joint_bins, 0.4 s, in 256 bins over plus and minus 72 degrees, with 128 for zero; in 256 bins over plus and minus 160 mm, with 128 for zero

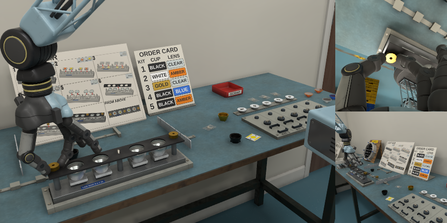R joints -71 53 -15 76 16 53 111, 435 719 905, 0 0 -100, 52 -86 0, 20, tips 0 -23 175, 30 105 171, 0 20 177, -30 106 170. Torso joints 523. Base. Camera -289 663 1308, 88 -28 -39, -32 -95 -4

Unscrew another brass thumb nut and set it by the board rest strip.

138 126 145 129 111 126 66 0 128 128 128 128 123 131 128 128 128 128 123 130 128 128 128 128
